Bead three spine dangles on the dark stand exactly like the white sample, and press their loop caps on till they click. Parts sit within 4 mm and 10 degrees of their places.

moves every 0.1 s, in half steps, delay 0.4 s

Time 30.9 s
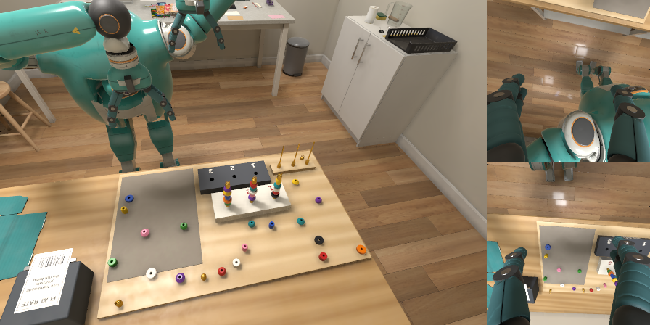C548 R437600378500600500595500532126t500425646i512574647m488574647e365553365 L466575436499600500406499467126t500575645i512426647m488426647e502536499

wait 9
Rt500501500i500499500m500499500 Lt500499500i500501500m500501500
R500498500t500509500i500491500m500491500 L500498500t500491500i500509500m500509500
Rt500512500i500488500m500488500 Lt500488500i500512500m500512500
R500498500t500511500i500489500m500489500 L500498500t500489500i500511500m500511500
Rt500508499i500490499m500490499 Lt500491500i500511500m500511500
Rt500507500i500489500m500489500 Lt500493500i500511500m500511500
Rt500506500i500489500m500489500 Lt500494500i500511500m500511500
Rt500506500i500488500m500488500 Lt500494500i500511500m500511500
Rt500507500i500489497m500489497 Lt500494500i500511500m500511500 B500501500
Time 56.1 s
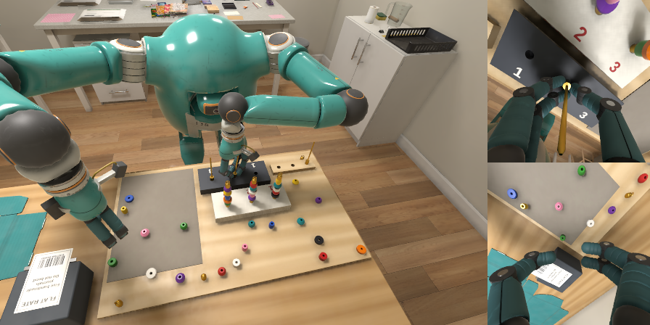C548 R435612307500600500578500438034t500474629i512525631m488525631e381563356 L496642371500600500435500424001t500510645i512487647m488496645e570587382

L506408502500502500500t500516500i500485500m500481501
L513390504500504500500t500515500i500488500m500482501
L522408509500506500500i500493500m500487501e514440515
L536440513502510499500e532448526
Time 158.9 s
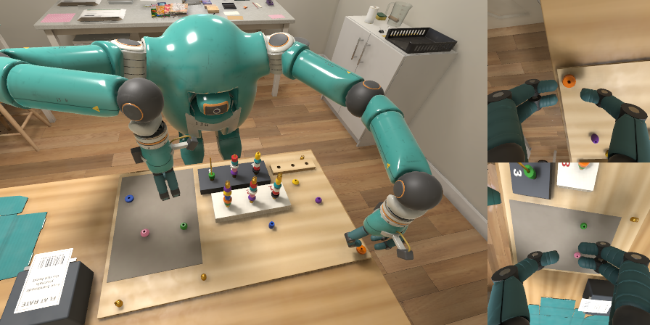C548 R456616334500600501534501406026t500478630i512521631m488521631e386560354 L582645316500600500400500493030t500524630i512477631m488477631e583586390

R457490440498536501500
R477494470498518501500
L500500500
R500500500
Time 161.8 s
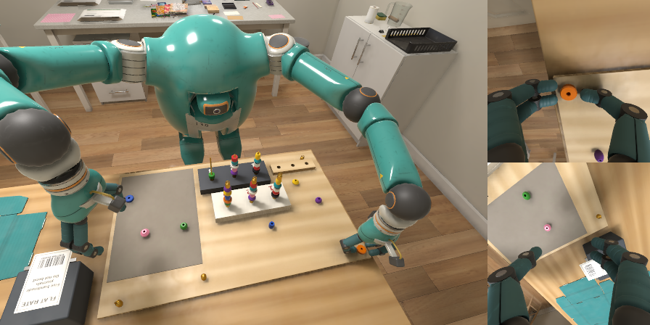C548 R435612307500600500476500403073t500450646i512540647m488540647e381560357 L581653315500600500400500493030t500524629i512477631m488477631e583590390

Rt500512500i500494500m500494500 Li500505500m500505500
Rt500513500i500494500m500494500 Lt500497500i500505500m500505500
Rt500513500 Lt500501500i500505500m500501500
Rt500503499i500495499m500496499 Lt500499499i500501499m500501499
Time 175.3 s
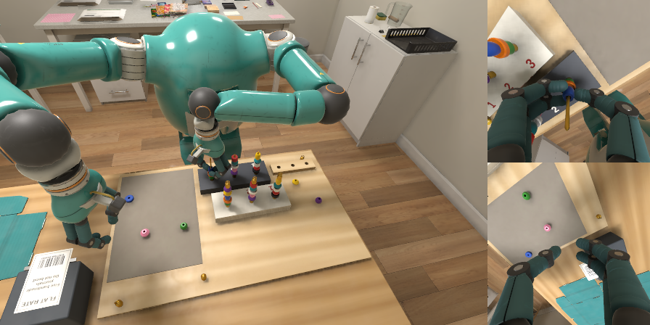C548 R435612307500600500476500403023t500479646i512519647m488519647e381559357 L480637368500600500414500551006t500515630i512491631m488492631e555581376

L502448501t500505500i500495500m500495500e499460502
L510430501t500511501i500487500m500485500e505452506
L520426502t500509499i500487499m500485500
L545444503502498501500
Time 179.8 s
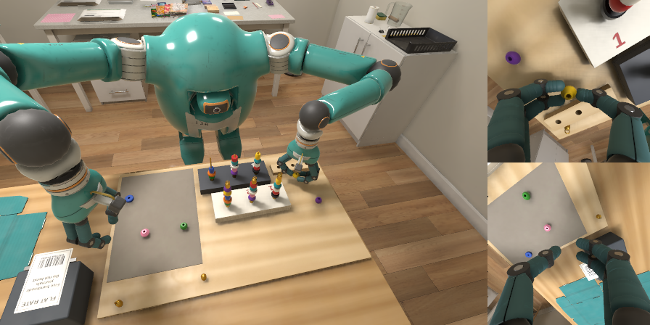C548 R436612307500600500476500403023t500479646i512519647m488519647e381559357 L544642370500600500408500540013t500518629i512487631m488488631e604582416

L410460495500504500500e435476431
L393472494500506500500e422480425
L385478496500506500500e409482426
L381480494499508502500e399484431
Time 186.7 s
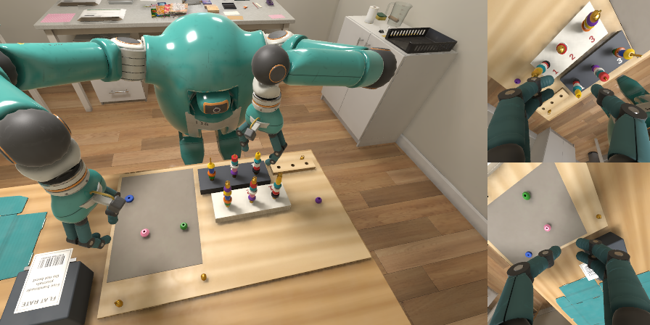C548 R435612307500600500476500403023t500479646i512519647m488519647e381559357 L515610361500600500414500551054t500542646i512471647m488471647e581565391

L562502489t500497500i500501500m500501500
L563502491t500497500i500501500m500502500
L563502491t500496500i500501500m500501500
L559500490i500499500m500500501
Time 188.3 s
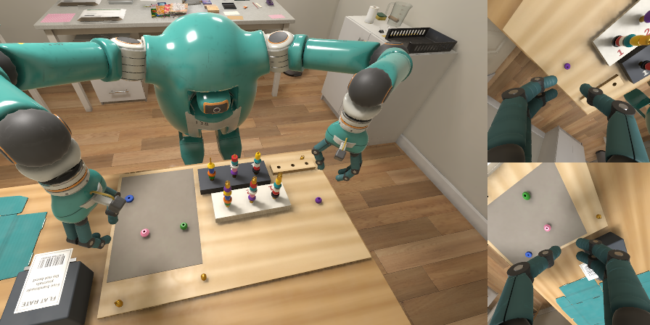C548 R435612307500600500476500403023t500479646i512519647m488519647e381559357 L560616353500600501414500551034t500526645i512475646m488475647e601570414

L500558500
L500546500
L500536500
L500532500
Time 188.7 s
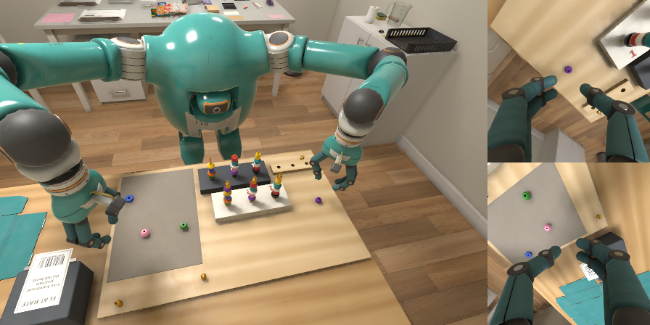C548 R436612307500600500476500403023t500479646i512519647m488519647e381559357 L561627353500600500414500551034t500526645i512475646m488475647e603574415

L500530500
L500518500
hold
hold
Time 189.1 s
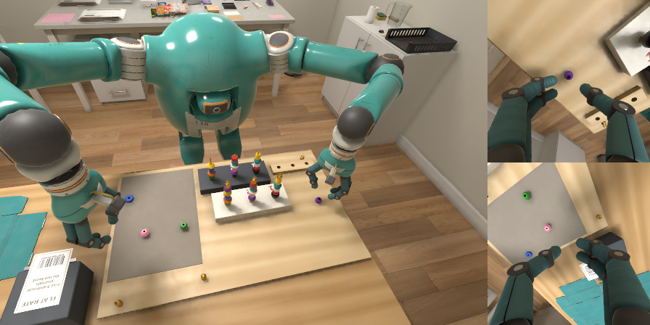C548 R436612307500600500476500403023t500479646i512519647m488519647e381559357 L561636353500600500414499551034t500526645i512475646m488475647e603578415

hold
L500520500t500495500i500504500m500505500
L500540500
L499542502i500504500m500505500
L500530500t500495500i500504500m500505500e499506498
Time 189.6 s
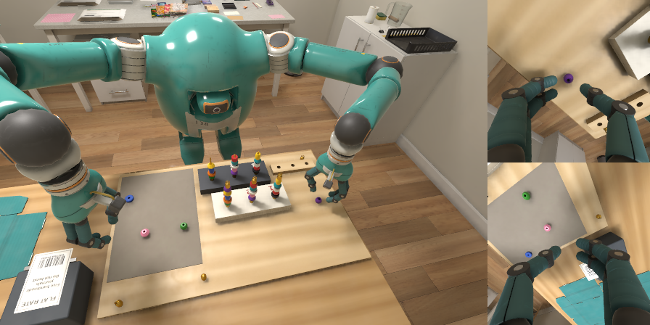C548 R435612307500600500476500403023t500479646i512519647m488519647e381559357 L561640353500600500414499551034t500526645i512475646m488475647e603580415

L500516500t500495500i500504500m500505500
Li500504500m500505500
Lt500495500i500504500m500505500
L500500500t500495500i500504500m500505500
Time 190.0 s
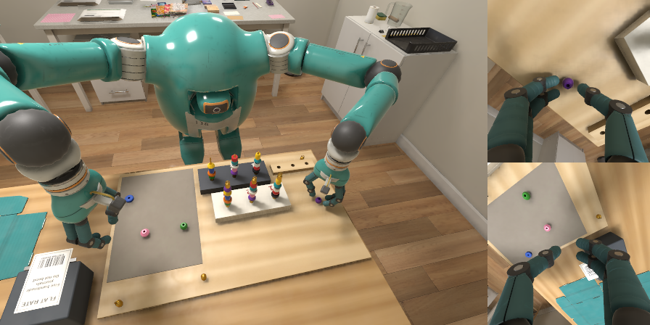C548 R436612307500600500476500403023t500479646i512519647m488519647e381559357 L561646353499600500414499551026t500521645i512478646m488479647e603583414

Li500504500m500505500
Lt500501500i500504500m500501500
Lt500498499i500501500m500502499
Lt500496498i500501499m500503498
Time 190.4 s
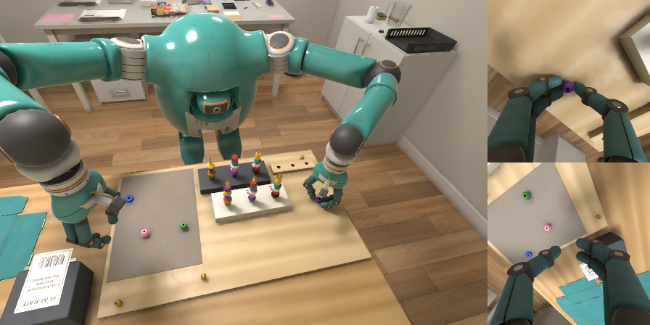C548 R435612307500600500476500403023t500479646i512519647m488519647e381559357 L561648353500600500414499551016t500516645i512482646m488485647e603583414

Lt500495498m500502499
L500494500
L500484500t500496499
L498466499i500502499m500503499
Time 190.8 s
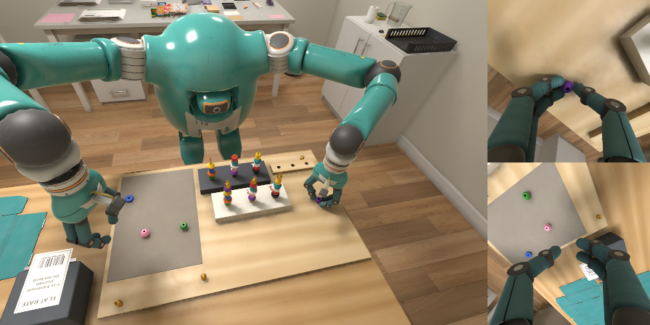C548 R435612307500600500476500403023t500479646i512519647m488519647e381559357 L561648353499600500414499551013t500516646i512485647m488487647e603583414

L494450500
L474440505
L450430508
L430422511
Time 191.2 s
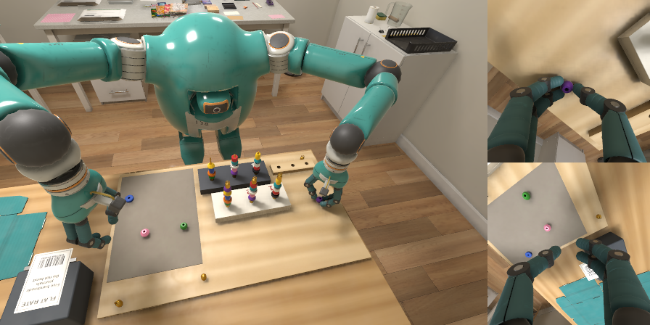C548 R436612307500600500476500403023t500479646i512519647m488519647e381559357 L561646353499600500414499551012t500514645i512484646m488486647e603582415

L419418514500500500500
L413414514e465462456
L414418515e459458455
L414436515e457468454
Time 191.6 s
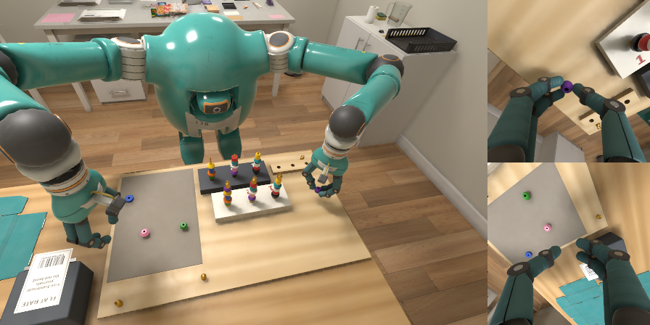C548 R436612307500600500476500403023t500479646i512519647m488519647e381559357 L555634354499600500414500551011t500514645i512484646m488486647e602577413

L414458515e453476453
L402478515e445480446
L389488518
L379494521
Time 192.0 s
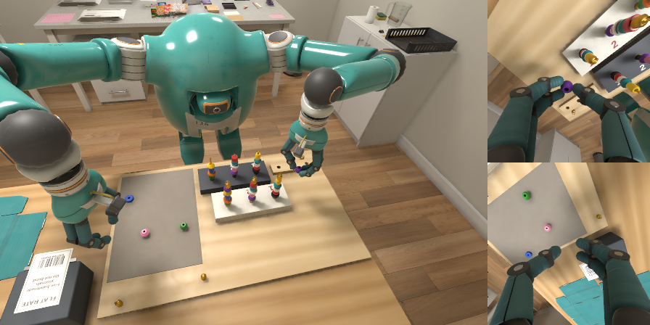C548 R435612307500600500476500403023t500479646i512519647m488519647e381559357 L537615357500600500414500551011t500514645i512484646m488486647e595570404

L377494521498500501500
L377494521
L384496520
L403502518
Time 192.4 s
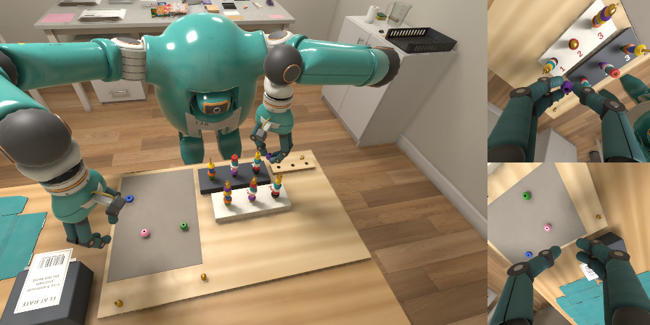C548 R436612307500600500476500403023t500479646i512519647m488519647e381559357 L516609361500600500414500551011t500514645i512484646m488486647e582565392

L428506512e439492480
L460504507e467490492
Le490498497
hold
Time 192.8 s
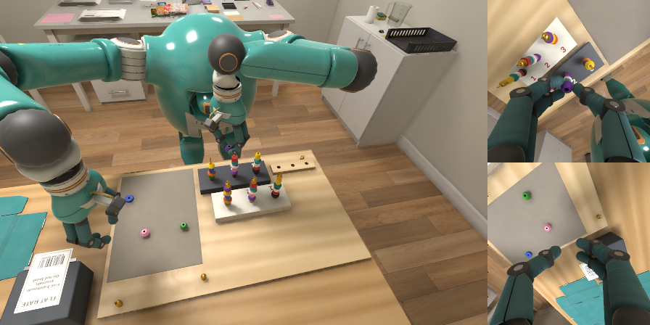C548 R435612307500600500476500403023t500479646i512519647m488519647e381559357 L490608366500600500414500551011t500514645i512484646m488486647e562562381

hold
hold
hold
Re501510498 L500520500
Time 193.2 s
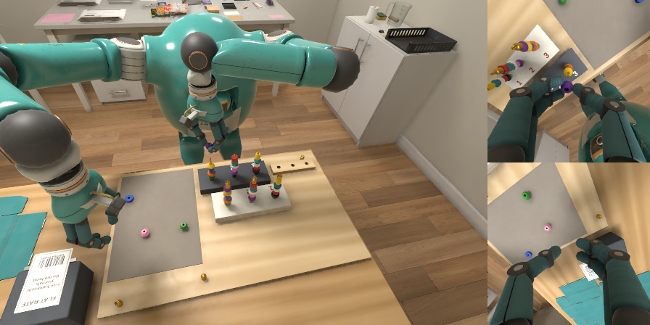C548 R435612307500600500476500403023t500479646i512519647m488519647e381559357 L480609368500600500414500551011t500514645i512484646m488486647e553561378

L498538499
L498538499
L498526499
L499524502
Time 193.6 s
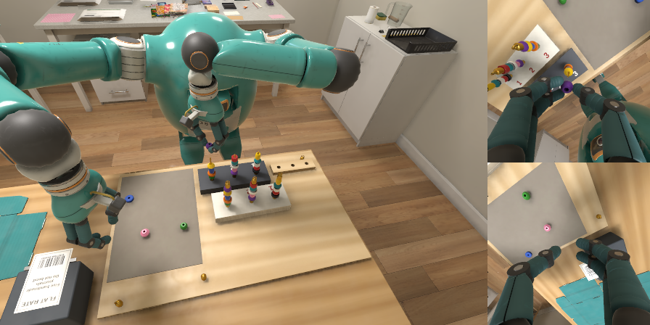C548 R435612307500600500476500403023t500479646i512519647m488519647e381558357 L480609368499600500414500551011t500514645i512484646m488486647e554561378

L500520500
L500520500
L500524500
L500524500
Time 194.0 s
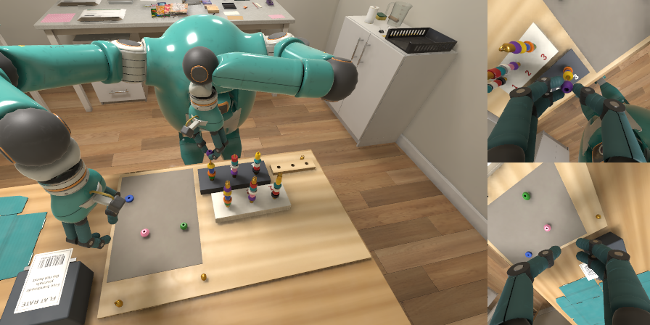C548 R435612307500600500476500403023t500479646i512519647m488519647e381560357 L480616368499600500414500551011t500514645i512484646m488486647e554566377

L500522500
L500514500
hold
hold
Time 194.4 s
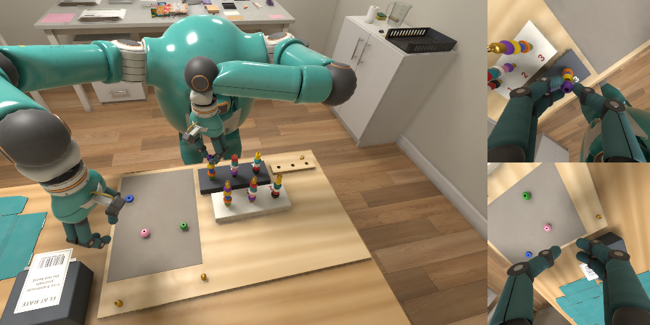C548 R435612307500600500476500403023t500479646i512519647m488519647e381560357 L480621368499600500414500551011t500514645i512484646m488486647e554569376

hold
Lt500498499i500501500m500502499
L500502500t500499500i500501500m500501500
L500500500t500502500i500498500m500498500
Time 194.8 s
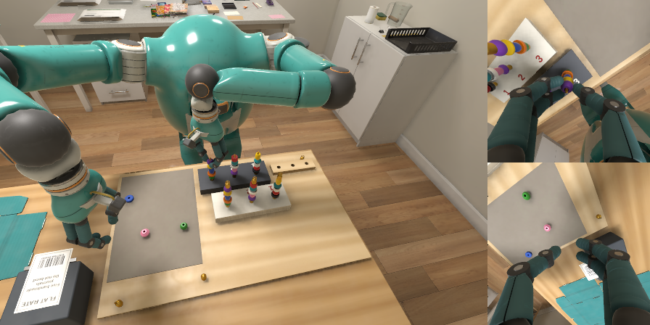C548 R436612307500600500476500403023t500479646i512519647m488519647e381560357 L479624368499600500414499551011t500514645i512484646m488486647e554571376

L502492501t500503500i500497500m500497500
L504472501500498500500t500504500i500495500m500496500
L510456503500494500500t500506500i500495500m500494500
L535458514500478500500i500498500
L565470527500462500500t500504500
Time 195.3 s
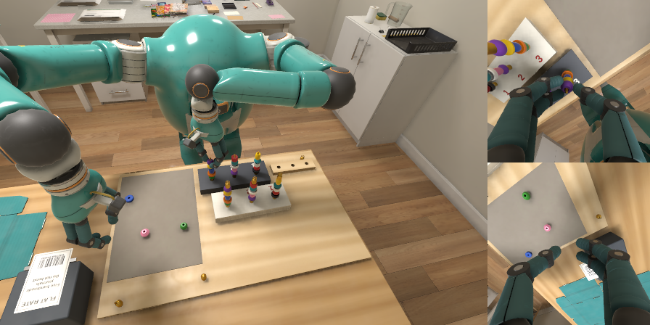C548 R436612307500600500476500403023t500479646i512519647m488519647e381560357 L479624368499600500414499551014t500515646i512483646m488485647e554571376

L593482538500446500500e592482543
L610494545500436500500e607484560
L616502546500434500500e610490574
L616510546502432501500e608498586
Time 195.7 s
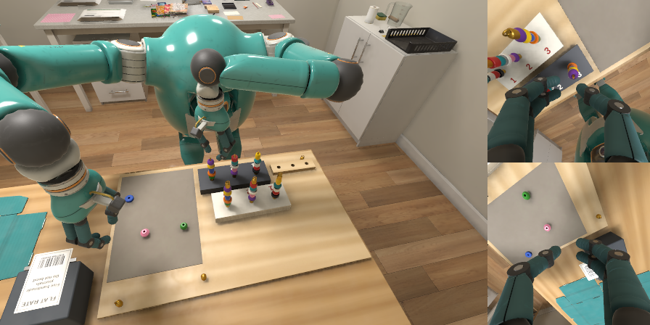C548 R435612307500600500476500403023t500479646i512519647m488519647e381560357 L485616370500600500409500540024t500521646i512479646m488480647e557567378

L614524546502432501500e603506597
L612540545500434500500e597510610
L608556544500438500500e585516616
L601562540502442499500e569516614
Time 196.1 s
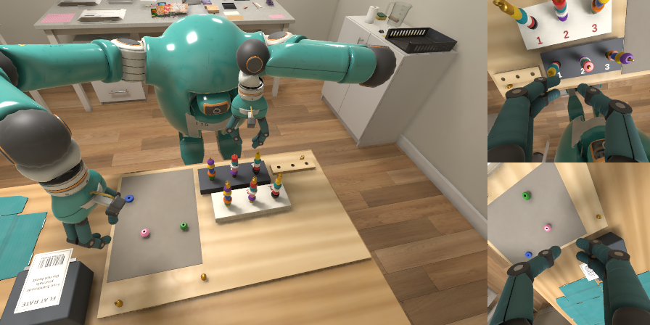C548 R436612307500600500476500403023t500479646i512519647m488519647e381559357 L509615380500600499400499494026t500522646i512479646m488479647e579564391

L571544529502460499500e541508583
L537524515501478498500e519506543
L521514508500486500500e509508526
L519512506500490500500e510516522
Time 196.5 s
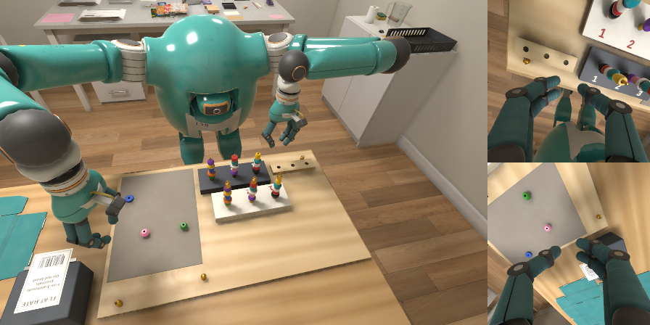C548 R436612307500600500476500403023t500479646i512519647m488519647e381560357 L533625389499600499415499448026t500522646i512479646m488479647e601566414

L521514508500490500500e513540518
L521514508500488500500e515564513
Re500502500 L519514508501488498500e513572512
L521514508501488498500e511570514
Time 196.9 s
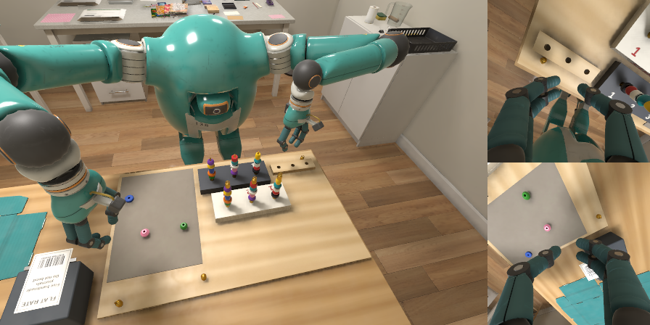C548 R435612307500600500476500403023t500479646i512519647m488519647e381560357 L541630392499600500425500434026t500522646i512479646m488479647e607568427

L521514508500488500500e507558519
L522516509500488500500e506552523
L533522514501480498500e509544540
L542528519501476498500e510522557
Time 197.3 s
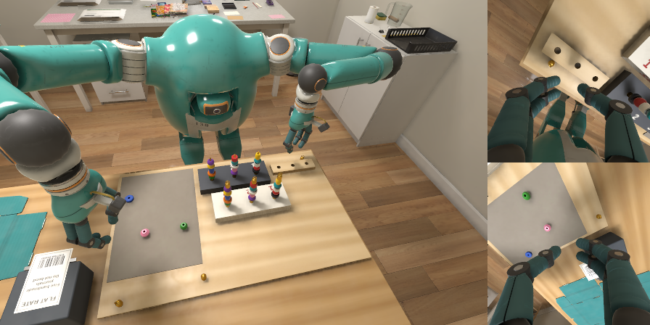C548 R436612307500600500476500403023t500479646i512519647m488519647e381560357 L546633394500600500431500427026t500522646i512479646m488479647e610579431

L532520513500484500500e509500548
L511508505498494499500
hold
hold
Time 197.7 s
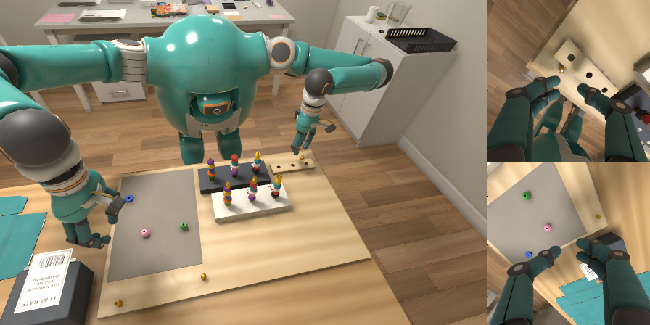C548 R435612307500600500476500403023t500479646i512519647m488519647e381560357 L552637396500600500441500419026t500522646i512479646m488479647e612591437

L502516501502494509500t500496500i500503501m500505500
L504532501501490517500t500495500i500504501
L504530501500492513500t500495500i500504500m500505500
L500522500t500499500i500501500m500501500
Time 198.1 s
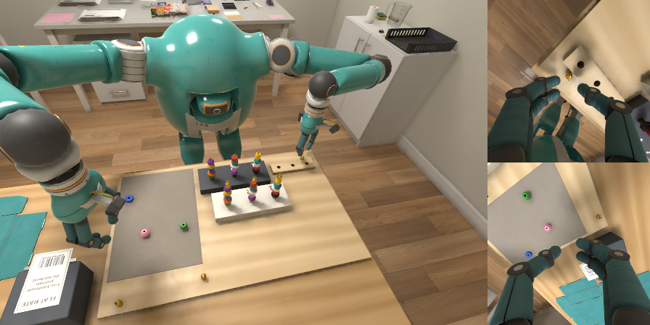C548 R435612307500600500476500403023t500479646i512519647m488519647e381560357 L555639397500600499446499416026t500522646i512479646m488479647e613591444

L499512498t500496499i500503499m500503499
L500506500t500498500i500503500m500502500
Lt500498499i500503499m500503499
hold
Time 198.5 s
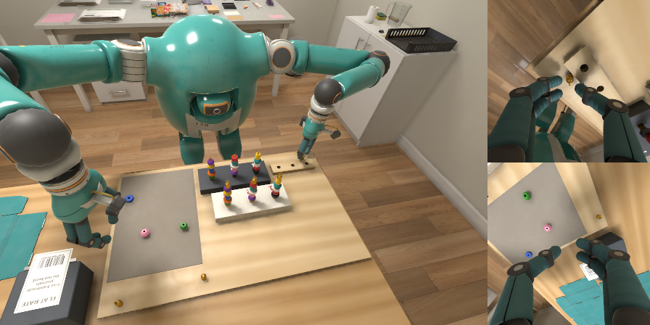C548 R436612307500600500476500403023t500479646i512519647m488519647e381560357 L555644398492600500450496413017t500518646i512483647m488484647e614590449

Lt500497499i500502499m500502499
Lm500502500
Lm500502500
hold
hold
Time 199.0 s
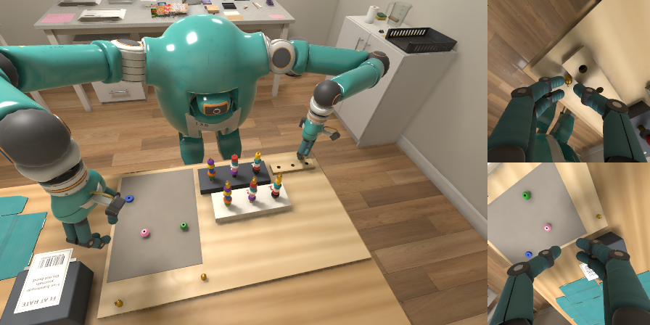C548 R435612307500600500476500403023t500479646i512519647m488519647e381560357 L555645397492600499450495413012t500515644i512486646m488487646e614590449

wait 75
L501498502502502501500
L499494502500506500500
L500494500501516496500t500502501i500499501m500497501
L500496500502526494500
L500498500502532492500
L499502502502534492500t500501501
L500504500502528494500
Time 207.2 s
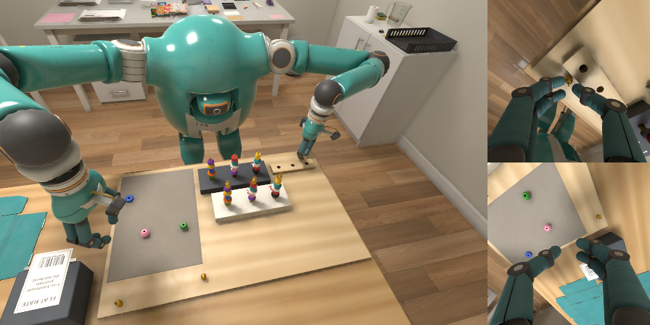C548 R436612307500600500476500403023t500479646i512519647m488519647e381560357 L555644397491600499449495414008t500513644i512487646m488488646e614590450

L500506500501518496500
L500506500501510498500
L499506502
hold
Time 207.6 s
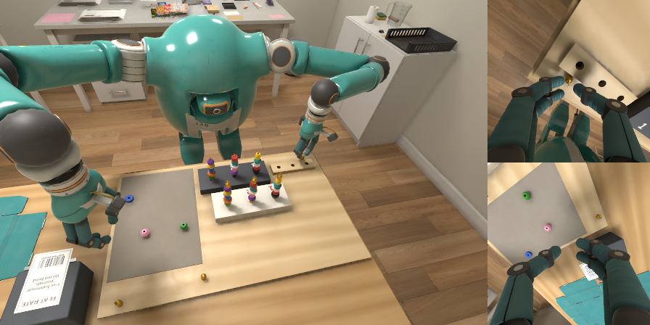C548 R435612307500600500476500403023t500479646i512519647m488519647e381560357 L555644398497600502431499428013t500516645i512486647m488486647e613593445

L500502500
hold
hold
Lt500495500i500504500m500504500
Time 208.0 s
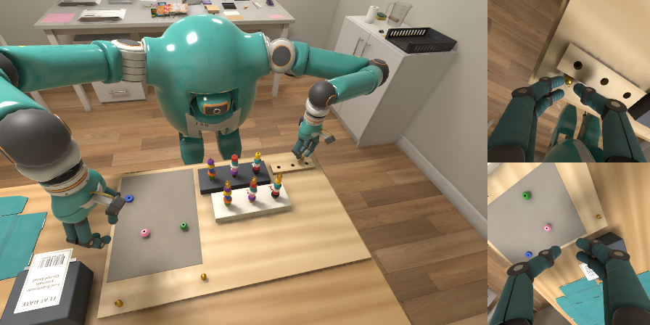C548 R436612307500600500476500403023t500479646i512519647m488519647e381560357 L555645398499600502424501435013t500516646i512486647m488486647e613595444

Li500505500m500505500
Lt500495500i500505500m500505500
Lt500495500i500505500m500505500
Lt500495500i500505500m500505500
Lt500495500i500505500m500505500
Lt500497499i500503499m500503499
